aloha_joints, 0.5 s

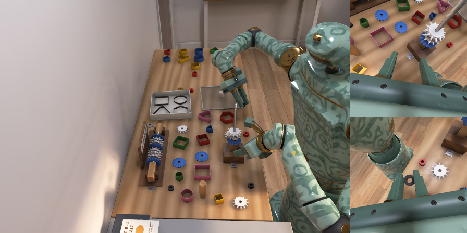R joints 67 86 -51 132 -80 93 -102, 333 -243 114, -28 60 -75, 91 42 1, 22. L joints 76 42 -51 136 99 -91 -134, 456 51 142, 29 -62 -73, -90 -43 2, 47. Torso joints 178. Base. Camera 818 816 937, -13 -78 -61, -97 22 -6
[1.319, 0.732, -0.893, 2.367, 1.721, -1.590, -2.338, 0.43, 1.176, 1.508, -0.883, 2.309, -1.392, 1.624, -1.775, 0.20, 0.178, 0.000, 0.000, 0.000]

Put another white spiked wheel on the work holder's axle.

[1.200, 0.940, -0.880, 2.362, 1.588, -1.603, -2.185, 0.43, 1.549, 1.159, -0.838, 2.248, -1.512, 1.758, -1.181, 0.00, 0.178, 0.000, 0.000, 0.000]
